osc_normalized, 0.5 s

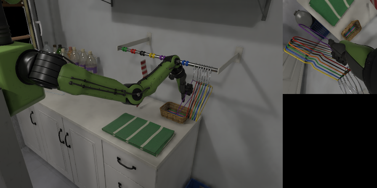R 604 -596 1228, 7 -92 -39, 41 38 -83, 0, tips 54 100 78, 23 47 57, 5 46 57, -12 45 56. Base. Camera -416 -718 1733, 82 35 -46, 40 -92 2

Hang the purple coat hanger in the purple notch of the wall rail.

[0.004, 0.001, -0.013, 0.011, 0.010, 0.000, 1.00, 0.000, 0.000, 0.000, 0.000, 0.000, 0.000, 0.000, -0.010, -0.014, 0.001, -0.007, -0.015, 0.000, 0.000, 0.000]
